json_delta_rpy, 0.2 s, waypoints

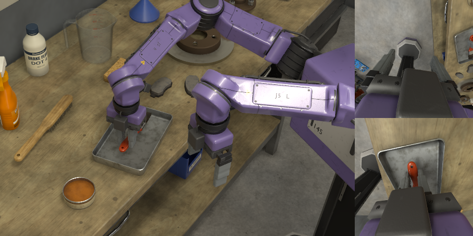R 553 -337 50, 0 0 -100, 62 -78 0, 22. L 519 -12 260, 0 0 -100, 0 -100 0, 94. Camera 1047 672 1225, -39 -60 -69, -86 50 5

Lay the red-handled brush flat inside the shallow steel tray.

{"right": {"position": {"x": 0.2, "y": -0.1, "z": -7.2}, "grip": 0.00}, "left": {"position": {"x": -0.1, "y": -0.1, "z": 0.0}}}
